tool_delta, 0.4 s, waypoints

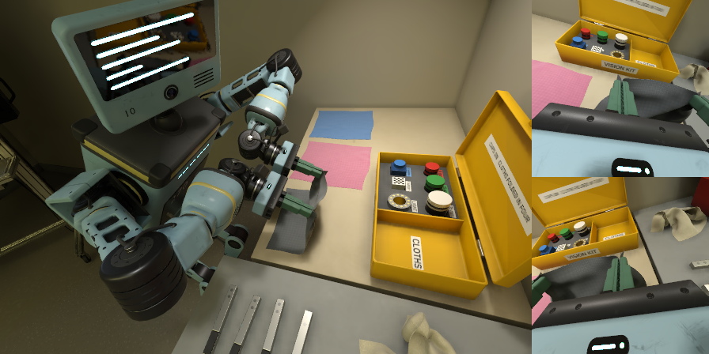R 23 466 419, 85 40 -33, -36 -1 -93, 2. L 70 467 559, 87 39 -31, -33 0 -94, 2. Base. Camera 1397, -11 63 77, 99 16 0

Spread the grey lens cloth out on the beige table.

R503499501500500500498 L501499502500501500498 B500500500
